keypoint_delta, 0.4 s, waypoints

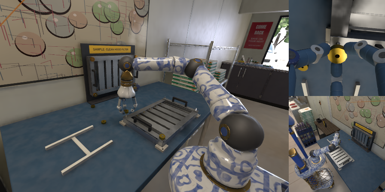R -75 358 626, 0 100 2, 39 2 -92, 23, tips 0 -19 146, 18 9 146, -17 9 146. Base. Camera 1301, 3 39 92, 100 -7 0

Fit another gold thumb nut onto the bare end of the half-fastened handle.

R502503501502501484490500512t500504498i494496498m504498499 B500500500
